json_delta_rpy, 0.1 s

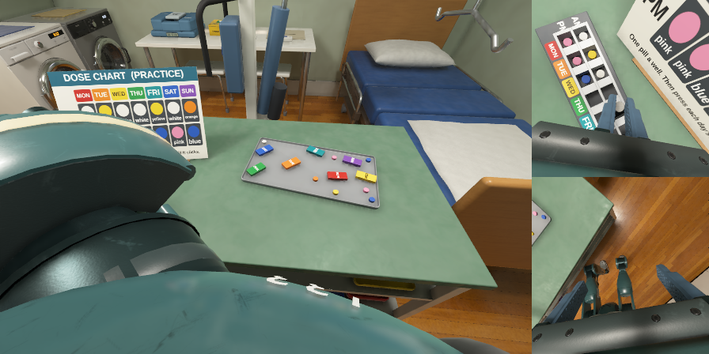R 375 -180 345, 0 0 -100, 0 -100 0, 110. L 44 713 61, 1 42 -91, 100 -1 1, 15. Base. Head 45 47. Camera 86 56 499, 48 48 -73, 71 -71 0

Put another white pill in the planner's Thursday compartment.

{"left": {"position": {"x": -5.6, "y": 5.2, "z": -5.5}, "grip": 0.09}}
